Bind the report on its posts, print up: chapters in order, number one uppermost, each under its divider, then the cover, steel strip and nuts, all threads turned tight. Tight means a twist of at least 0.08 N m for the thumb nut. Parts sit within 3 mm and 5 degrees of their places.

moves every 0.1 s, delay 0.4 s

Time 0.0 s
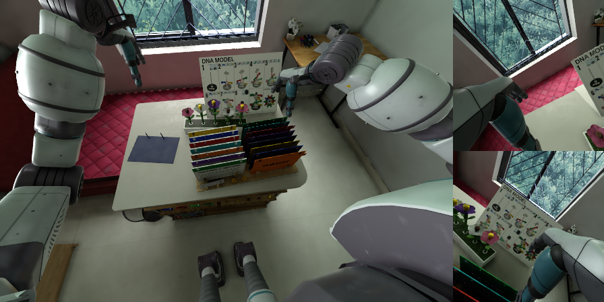C560 R558609372500600500477500597119t521486652i530630654m506630655e656579280 L418585388500600501522501402119t521513652i530370654m506370654e382601282 E487560

hold
B496501500
B486504499
B473508498
B460512497
B450514497
B444516497
B442517496
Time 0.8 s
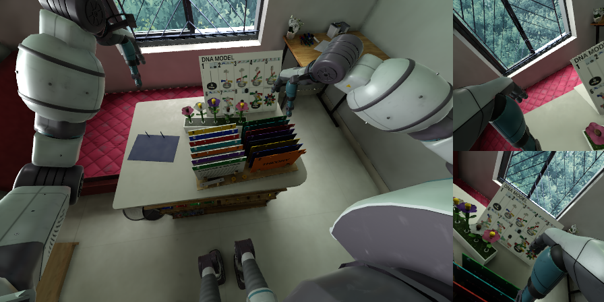C561 R558610372500600499477501597119t521486652i530630654m506630655e655579279 L418585387500600500522500402119t521513652i530370654m506370654e382600281 E487560

B444516496
B450514497
B458512498
B469509498
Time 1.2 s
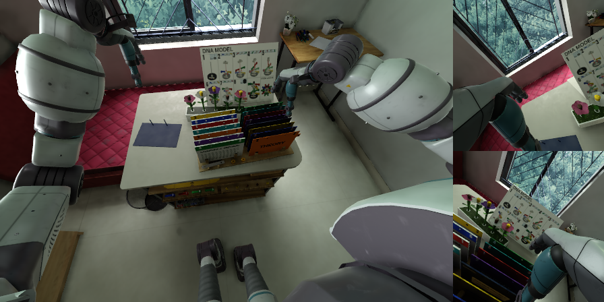C560 R558609372500600500477500597119t521486652i530630654m506630655e656579284 L418584388500600501522501402119t521513652i530370654m506370654e382601285 E487560

B482505498
hold
hold
hold
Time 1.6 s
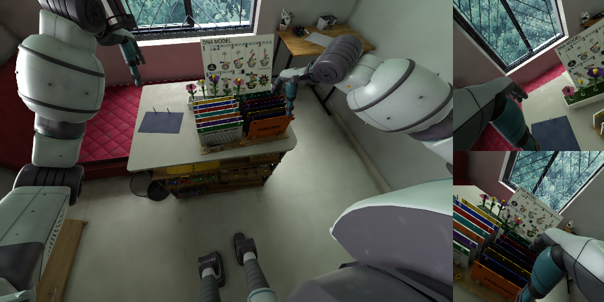C560 R558608373500600501477499597119t521486652i530630654m506630655e656579283 L418584388500600501522501402119t521514652i530370654m506370654e382601285 E487560

hold
hold
hold
hold
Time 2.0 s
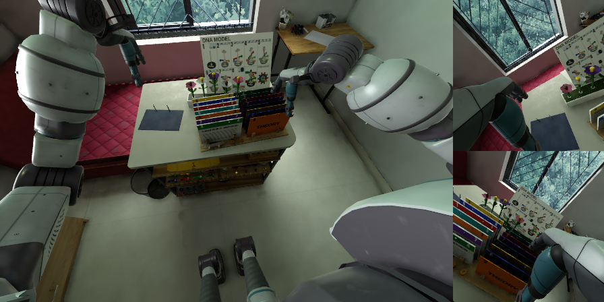C560 R558609372500600500477500597119t521486652i530630654m506630655e656579279 L418585388500600501522501402119t521514652i530370654m506370654e382601281 E487560

hold
hold
hold
E503494
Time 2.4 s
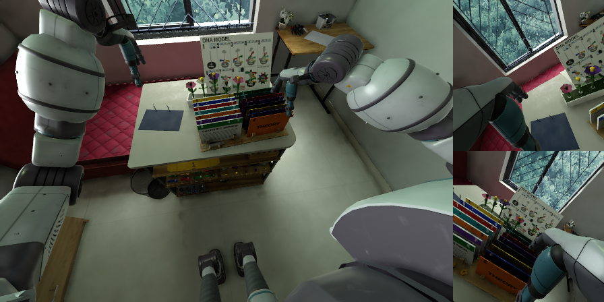C560 R558609373500600500477500597119t521486652i530630654m506630655e656579280 L418584388500600501522501402119t521514652i530370654m506370654e382601282 E487560

E512474
E526443
E539416
E544406
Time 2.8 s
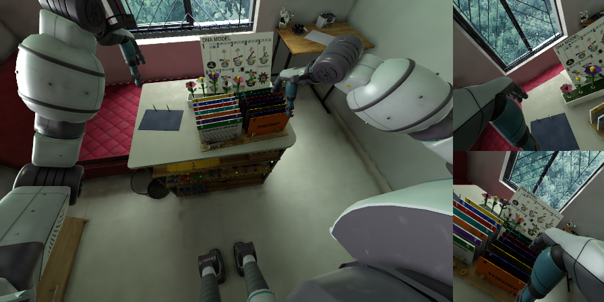C560 R558609372500600500477500597119t521486652i530630654m506630655e656579280 L418585388500600501522501402119t521514652i530370654m506370654e382601282 E487560

E539417
E525446
hold
hold
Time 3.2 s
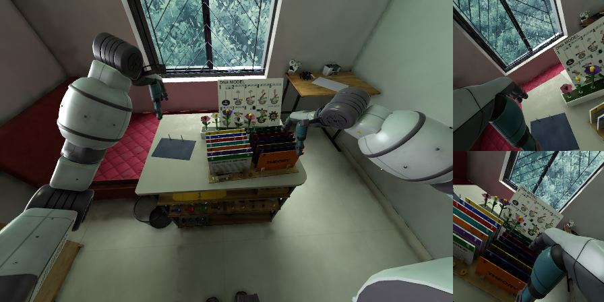C546 R573614361500600500488500599119t521486652i530630654m506630655e660584258 L437589393500600501511501401119t521514652i530370654m506370654e388605291 E493546

hold
hold
hold
hold
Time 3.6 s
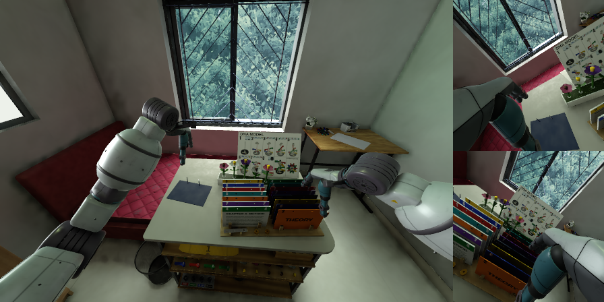C533 R587619350500600500499500600119t521486652i530630654m506630655e662589238 L455595396500600501500501400119t521514652i530370654m506370654e396611301 E500532

hold
Ri499500500m500492500
Ri496500500m500468494
Ri493500499m501439471
Ri493500499m502438446
Rm502464454
hold
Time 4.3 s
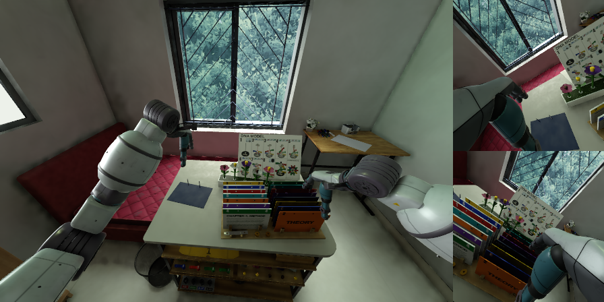C532 R588619350500600500500500600119t521486652i529630654m506624654e662589238 L455595396500600501499501400119t521514652i530370654m506370654e396611301 E500532

Rm501497491
Rm501499493
hold
Lm500501500
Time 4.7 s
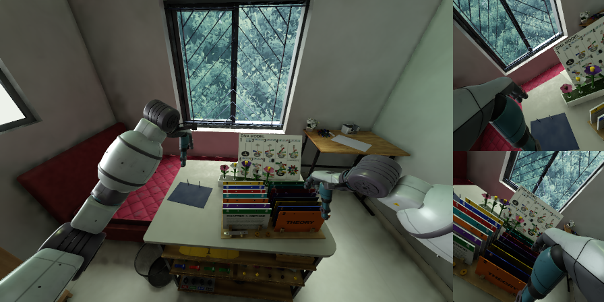C532 R588619350500600500500500600086t521486652i522629653m508556601e662589238 L455595396500600501499501400119t521514652i530370654m506370654e396611301 E500532

Li498500500m500515501
Li495500500m500553484
Li493500499m502569455
Li494500499m503551447
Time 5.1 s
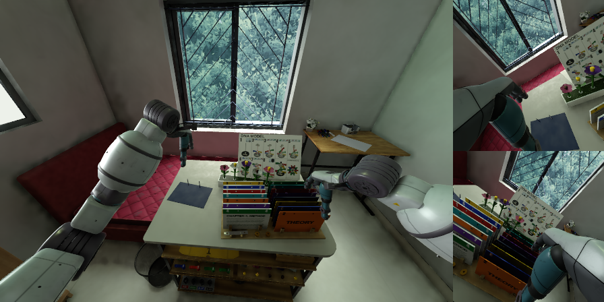C532 R588619350500600500500500600085t521486652i521629653m509555593e662589238 L455595396500600501499501400119t521514652i530370654m506370654e396611301 E500532

Lm502520462
hold
Lm500501492
Lm500500495
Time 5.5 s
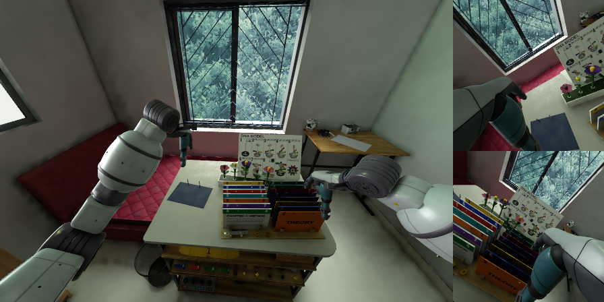C532 R588619350500600500500500600085t521486652i521629653m509555593e662589238 L455595396500600501499501400090t521514652i524371653m507436623e396611301 E500532

hold
hold
hold
hold
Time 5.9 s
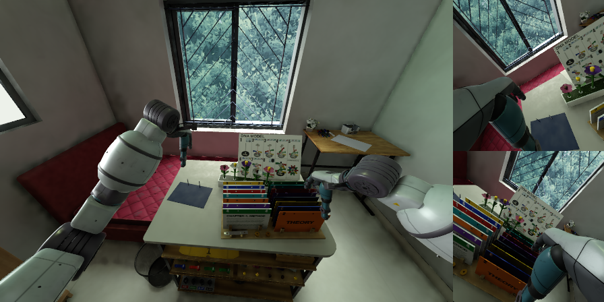C532 R588619350500600500500500600085t521486652i521629653m509555593e662589238 L455595396500600501499501400085t521514652i522371653m508446595e396611301 E500532

R500499500 L500499500
R500498500e501502502 L500498500e500503504
Re502505503 L500498500e501506507
Re502509504 Le501509509
Re502509506 Le501508511
R500499500e502511507 Le502510512
Re502513508 Le502511514
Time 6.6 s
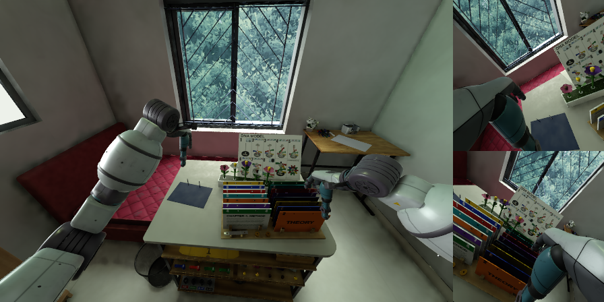C532 R588618350500600500500500600085t521486652i521629653m509555593e662589238 L455593396500600501499501400085t521514652i522371653m508445593e396610301 E500532

Re502515508 Le503511515
Re502516509 Le503511515
R500498501e501516509 Le503511515
Re501517510 Le504511514
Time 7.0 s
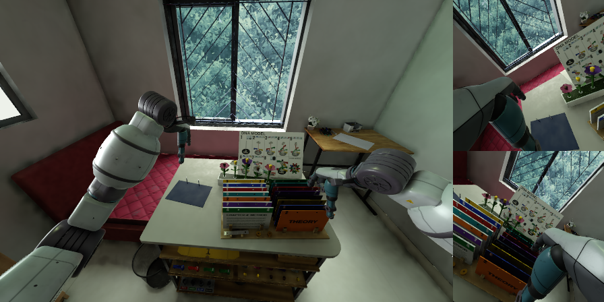C532 R588611346500600500500500600085t521486652i521629653m509555593e663586236 L455587392500600501499501400085t521514652i522371653m508445593e397608302 E500532

Re500516509 Le504510513
Re500515509 L500500500e503509512
R500500500e500515509 Le502508511
Re500514508 Le503507510
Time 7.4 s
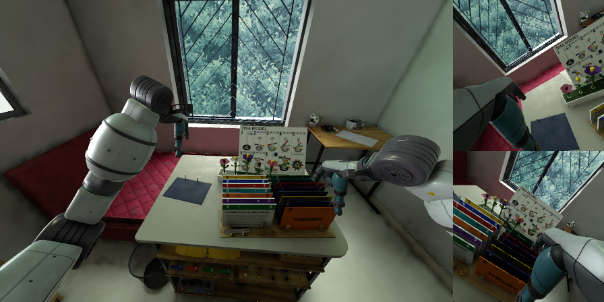C532 R588600341500600500500500600085t521486652i521629653m509555593e664582235 L455576388500600501499501400085t521514652i522371653m508445593e398602304 E500532

R500501501e500511507 L500500501e503506508
Re500509506 Le500504506
R500501500 L500501500
Re500505502 Le497500502
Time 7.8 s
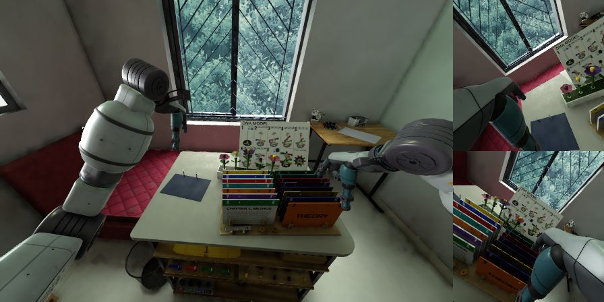C532 R588589338500600500500500600085t521486652i521629653m509555593e664579237 L455565385500600501499501400085t521514652i522371653m508445593e399596307 E500532

hold
hold
hold
hold
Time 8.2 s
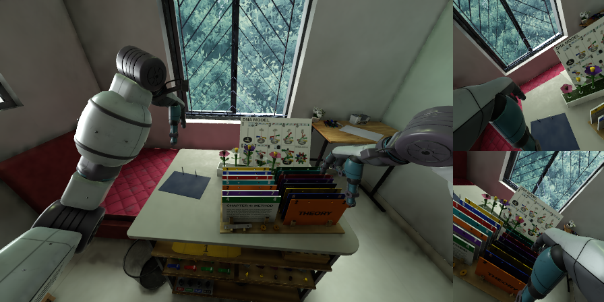C532 R588585337500600500500500600085t521486652i521629653m509555593e664577238 L455561384500600501499501400085t521514652i522371653m508445593e399593307 E500532

hold
hold
hold
hold
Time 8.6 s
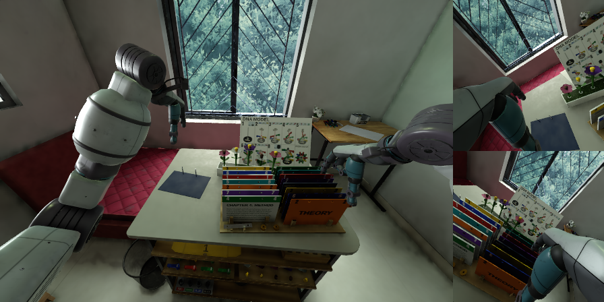C532 R588584337500600500500500600085t521486652i521629653m509555593e664577238 L455560384500600501499501400085t521514652i522371653m508445593e399592308 E500532

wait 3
R492497497498500505500t500502501i500492502 L498498501504501503500t500498500i500509502e487493497
R483492494497501511500t500505501i500488502 L496495503509502507500t500495501i500512502e472484493
R474488491495502517500t500508501i500487501 L493493504515504511500t500493501i500513501e459477487
R467486488493502521500t500510501i500489500 L492492506519506515500t500491501i500511500e461482484
R464484487493502523500t500511501i500490500 L493494508522510517500t500490500i500510500e470493482
R464484487493502524500i500490500 L496495510522513519500t500489500i500510500e472501479
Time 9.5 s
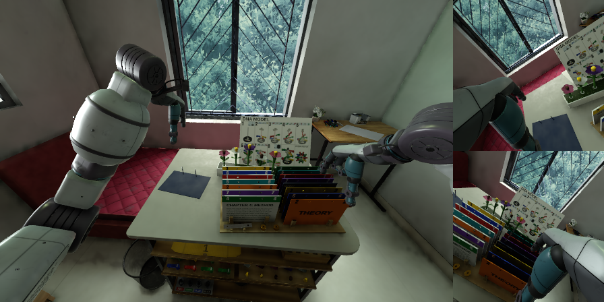C532 R584583336492600498500502600080t521488652i521622654m509555593e663579239 L454559384495600507498507400078t522511652i522379654m508445593e393589306 E500532

R464485487492502524500i500489500 L498498512522516520500t500490500i500510500e472502477
R465483486491502524500t500502498i500489500 L500499513521518520500t500490500i500511500
R467477486489502525500t500506499i500490500 L501500513520519520500t500489500i500511500
R470471485486503526500t500509499i501490500 L503499514520520521500t500489500i501511500
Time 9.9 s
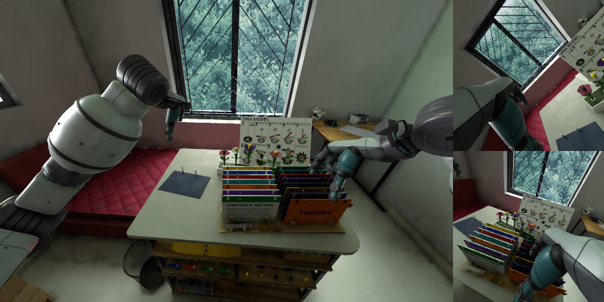C532 R569576331464593490501511599061t522501655i522609655m509555593e660584242 L451556389476591535483531407061t522500653i522392654m508445593e382584301 E500532

R472467485484503526500t500510500i501490500 L506501514519520521500t500489500i501511500
R473465484483503526500t500510500i501489500 L507501514519520521500t500490500i501511500
R474464485482504527500t500511500i501489500 L508501513519520522500t500490500i501511500
R475463486482504527500t500511500i501489500 L509502512519520522500t500490500i500504500e481490482
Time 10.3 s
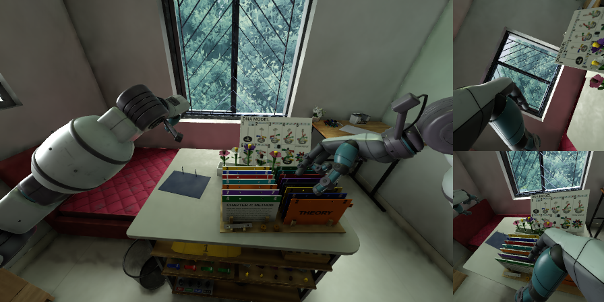C532 R553566324433571480498525597048t522506653i522595655m509555593e655594245 L451553396465565567448546428041t522487653i522405654m508446593e370584292 E500532

R481462488480503526500t500511500i501489500 L509502510519519522500t500490500i500504500
R486460491477502525500t500511500i501496500 L508503509520518522500t500489500i500503500
R490459493476502525500t500511500i501496500 L509505508520518522500t500499500
R491458494476502524500t500511500i500498500 L509506506520518522500t501493498i502511498m500500497
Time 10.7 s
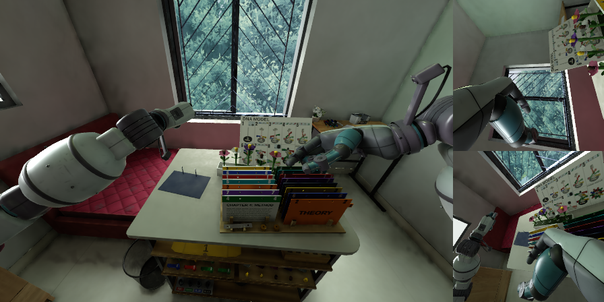C532 R540549317410533471489547588028t522519653i523581655m509554593e649601250 L455552402472531591417539461021t521474653i523419655m508446593e361584283 E500532

R493459496475502524500t500511500 L508508503521517521500t500499500i500501500m501500500
R495462498474502523500t500501500i500498500 L507510501522517521500t500499500i500499500m500500501
R499465502473501522500t500506498i501491498m500500498 L505513500523517521500t500492498i500505498m500500499
R503467505473500522500t500502500i500500501m499500500 L504516498523517520500t499500500i499498500m500500501
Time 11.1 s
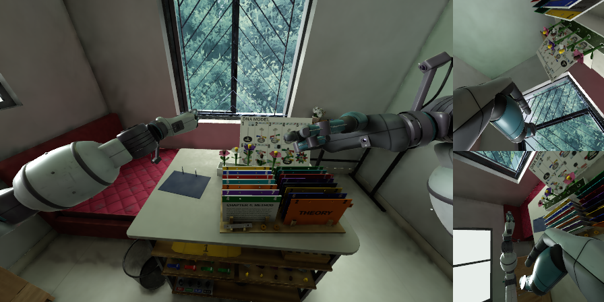C532 R534529312405488471471566569011t522533653i524573655m509554593e643607254 L460552406492496600401515493011t522465653i524422655m508446593e355580277 E500532

R505469507473499521500t500504500i500503500 L503521495524517519500t500499500i500499500m500500501
R505470508473499521500i499504501m500500501 L501523492524517518500t501494499i501505499m500500498
R506474510472499520500t500503500 L498527489524517516500t501485496i502515496m500501496
R507479512471498519500 L495529487525517515500t501484495i502515495m500501496
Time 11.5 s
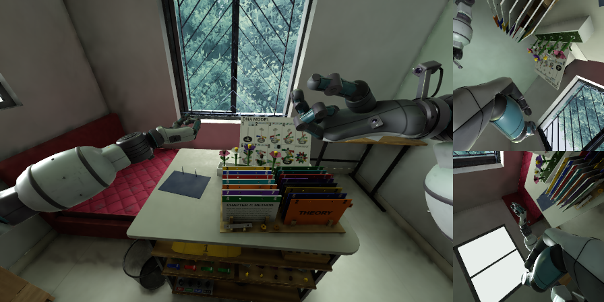C532 R533511313415448487448575541000t522541652i525567654m509555592e640609257 L465556406523465591403481517002t522459652i524428653m508446592e353578275 E500532

R508483515471497519500 L493533484524518513500t499508503i498489503m500500503
R508485516472497518500 L490533483523518511500t499510503
R508488517472497518500 L487534482522517509500m500500503e507508504
R508489516471496518500 L485533481520516507500m500500501e507507504
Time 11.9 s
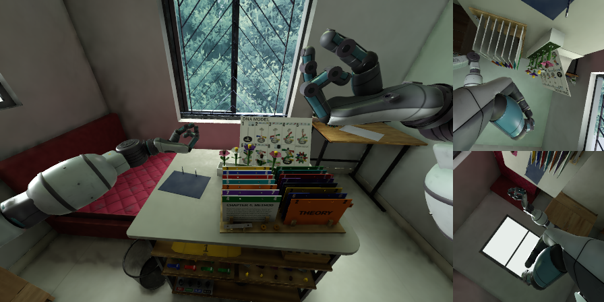C532 R536497317435425513425566509000t522544653i524572655m508554593e640609258 L466566400555447564418449527000t522451650i525435652m509446590e355584274 E500532

R506494516471495517500 L485530481517514505500e507508503
R505499516472495516500 L487526483514512504500
R505502517473495516500 L491516490510508502500
R504502517472495516500 L496507496505504501500
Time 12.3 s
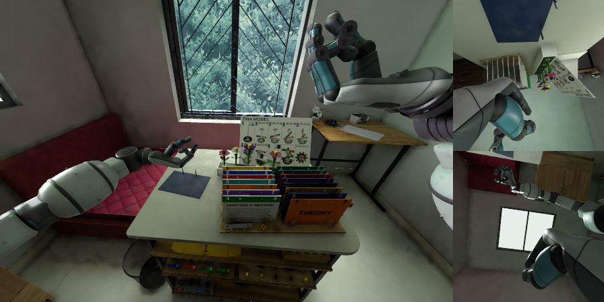C532 R541490326455422544411540480000t522545653i524572655m508554593e645603255 L462580390576441527435428525005t521460653i523423655m509446593e358590275 E500532

R503505517471495515500 L499502499
R501508515472494515500
R499511515471494515500 L500500500
R497514516471494515500
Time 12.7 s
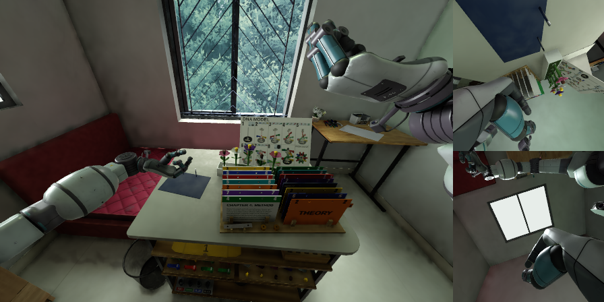C532 R544490335468438572407504463000t522545653i524572655m508554593e655591249 L457590383581442505442421521006t521461653i523422655m509446593e361593276 E500532

R496515514471494515500
R496517513471495515500
R494517510472495514500
R491519508473495513500
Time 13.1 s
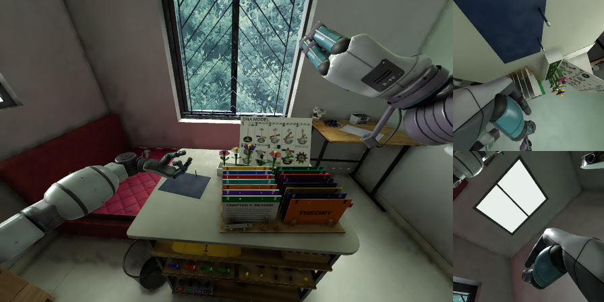C532 R544495343472468591414466461000t522545653i524572655m508554593e664571243 L457591383582442504443421521006t521461653i523422655m509446593e361593276 E500532

R490521507474495512500
R489521507474496511500
R488522505473496511500
R486523503472496511500
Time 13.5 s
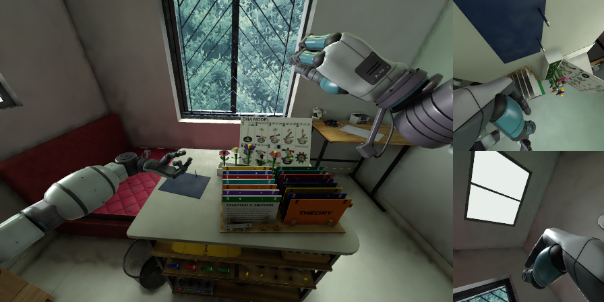C532 R541504348467502594429434477000t522545653i524572655m508554593e667556242 L457591383582442504443421521006t521461653i523422655m509446593e361593276 E500532

R484525501472497511500
R482526500472498511500
R480529498470498510500 L500500500
R477531497468499509500
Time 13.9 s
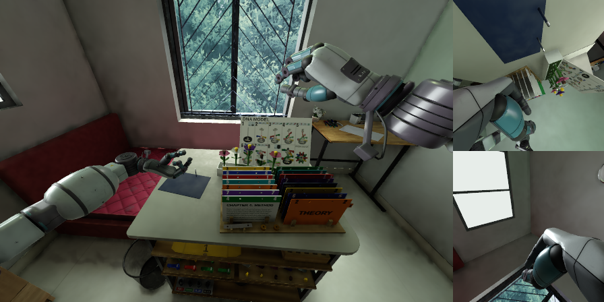C532 R535515350458532585443418503000t522545653i524572655m508554593e667549244 L457591383582442504443421521006t521461653i523422655m509446593e361593276 E500532

R475533494467500508500
R474535492467501507500
R474536490467503505500
R473538489467504503500e483496532
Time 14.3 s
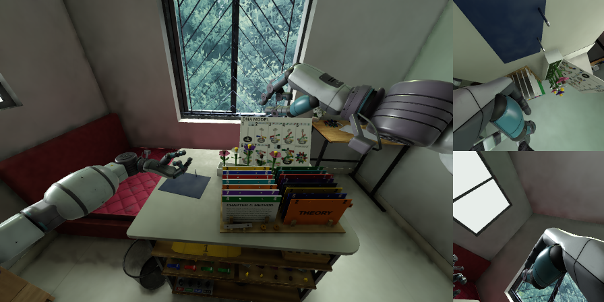C532 R527529349448558563456419539000t522545653i524572655m508554593e665545251 L457590383582442504443421521006t521461653i523422655m509446593e361593276 E500532

R473541487467507500500
R474544487468509496500
R478547487471513492500
R484549489474516487500e469494543
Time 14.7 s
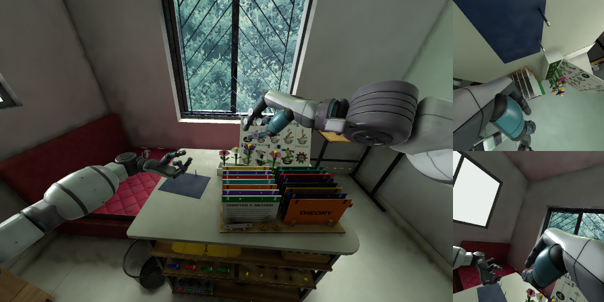C532 R515545344443577529464444575000t522545653i524572655m508554593e660545262 L457590383582442504443421521006t521461653i523422655m509446593e361593276 E500532

R493548494480519483500e466490542
R502544500487521480500e463489540
R513537507494521478500e466490534
R522528513501520478500e470489527
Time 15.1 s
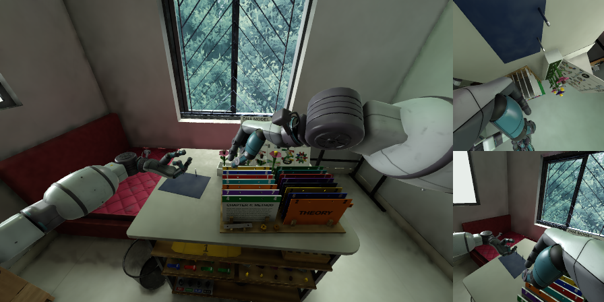C532 R505566337450587500477487596000t522545653i524572655m508554593e650545279 L457590383582442504443421521006t521461653i523422655m509446593e361593276 E500532

R528518518506518479500e479482519
R530510520509515481500e484479513
R526504517508512485500
R518502512506508490500
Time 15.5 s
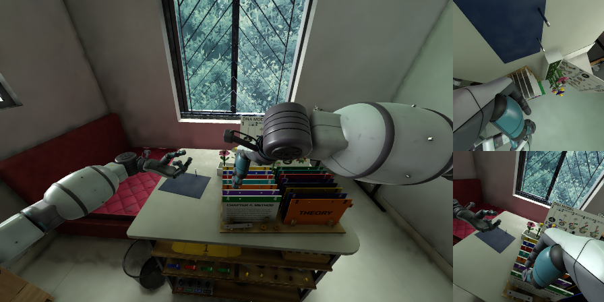C532 R509585338476597495507507599000t522545653i524572655m508554593e637542295 L457590383582442504443421521006t521461653i523422655m509446593e361593276 E500532

R509500507504504494500
R503500503
hold
hold
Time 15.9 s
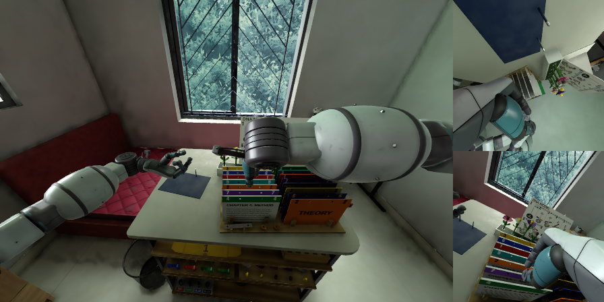C532 R521589346499600507528493596000t522545653i524572655m508554593e630535301 L457590383582442504443421521006t521461653i523422655m509446593e361593276 E500532

hold
R500505501500499500500t500497500i500503499
R500511501
R501515501500499500500
R500515501
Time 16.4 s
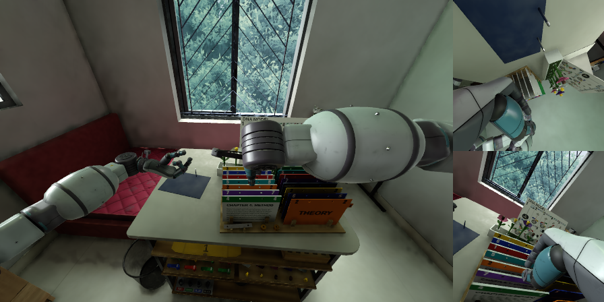C532 R523589347503599510530490595000t522545653i524572655m508554593e628535302 L457590383582442504443421521006t521461653i523422655m509446593e361593276 E500532

R500510501500499500500
R500505501e499499500
R500501500
hold
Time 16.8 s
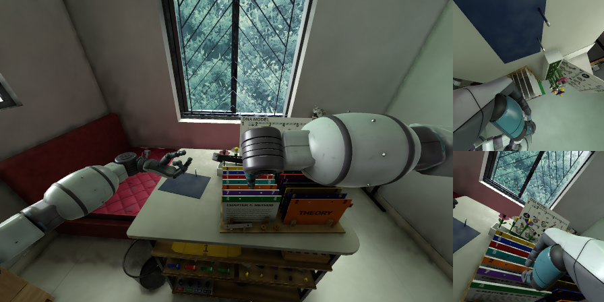C532 R523593347503599510529490595002t522542653i524574654m509555593e629537302 L457590383582442504443421521006t521461653i523422655m509446593e361593276 E500532

hold
hold
hold
R500504500
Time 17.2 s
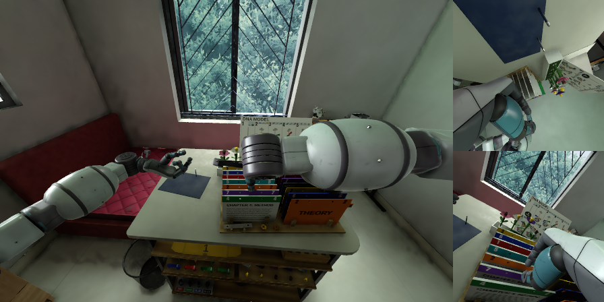C532 R523596347503599510528490595002t522542653i524574654m509555593e629538302 L457590383582442504443421521006t521461653i523422655m509446593e361593276 E500532

R499507500
R499511500
R499513500
R500512500
R500509500
hold
